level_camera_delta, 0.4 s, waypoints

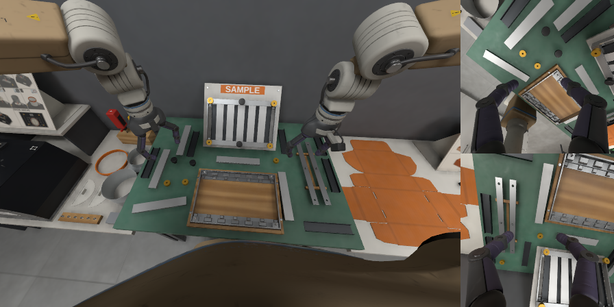R 233 394 287, 0 100 0, -100 0 -7, 74, tips 0 -49 146, 0 41 147. L -213 391 302, 4 100 -4, 67 0 74, 73, tips 0 49 146, 0 -40 147. Base. Camera 598, 0 81 59, 100 0 0

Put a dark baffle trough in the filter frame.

R538528503500505500476t500515500i500488500 L471528513499451498476t500485500i500512500 B500500500
